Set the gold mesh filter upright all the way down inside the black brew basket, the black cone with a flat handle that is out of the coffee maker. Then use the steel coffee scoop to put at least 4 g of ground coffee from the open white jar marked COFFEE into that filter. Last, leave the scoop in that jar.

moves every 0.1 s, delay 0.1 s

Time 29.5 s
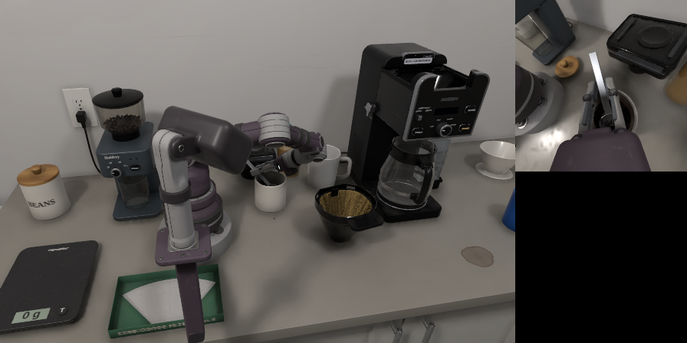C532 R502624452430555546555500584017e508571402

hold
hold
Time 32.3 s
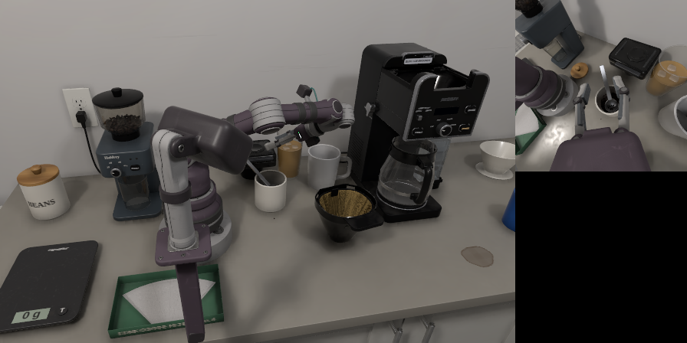C532 R512600446430555546555500584040e504564402

done
